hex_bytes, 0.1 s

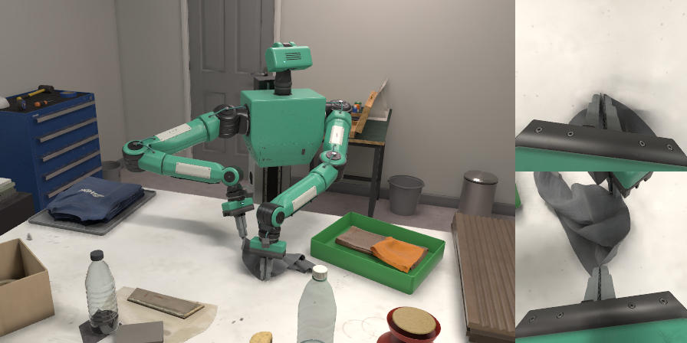R -38 808 1521, 20 93 -31, -71 -8 -70, 2. L 40 872 1350, -6 98 -17, -95 0 32, 7. Base. Camera 1687, 1 35 94, 100 -2 0

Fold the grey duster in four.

800800800800800800F698017F4800800800800ED3800800800
